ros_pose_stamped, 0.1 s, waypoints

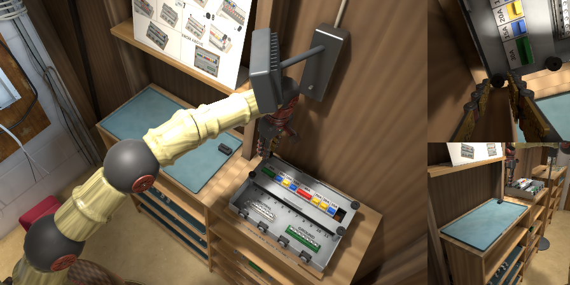R 749 -272 109, 6 4 -100, -93 36 -4, 32. Base. Camera 161 -455 919, 51 35 -79, 55 -84 -1
pose: {position: {x: 0.7487, y: -0.2720, z: 0.1095}, orientation: {x: -0.567, y: 0.823, z: -0.002, w: 0.034}}
gripper: {position: 0.0317}
base: {forward: 0.0000, left: 0.0000, turn_left: 0.000}

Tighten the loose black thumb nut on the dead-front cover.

pose: {position: {x: 0.7493, y: -0.2758, z: 0.1115}, orientation: {x: -0.571, y: 0.821, z: -0.008, w: 0.008}}
base: {forward: -0.0006, left: 0.0003, turn_left: 0.000}
